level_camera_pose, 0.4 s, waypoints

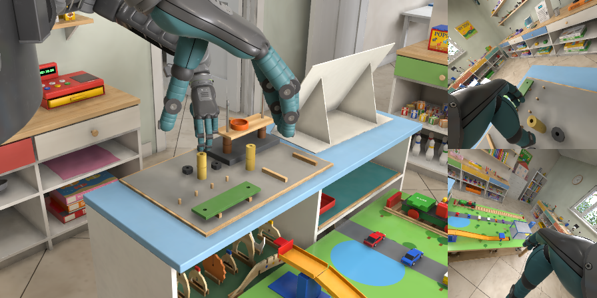R 2 197 470, 0 100 0, 100 0 7, 96, tips 15 -12 123, 21 106 124, 4 106 125, -13 107 122. L -55 559 1186, 0 100 1, -25 -1 97, 66, tips 15 -6 124, 24 -87 125, 7 -87 125, -10 -40 66. Base. Camera 682, 0 44 90, 100 -1 0
R501549367500600500600500507096t500500500i500500500m500500500r500500500 L486640546500600501475499597066t500500500i500500500m500500500r500500500 B500500500

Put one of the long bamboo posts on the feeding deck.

L486650546499600500475500597049t500489500i500510500m500510500
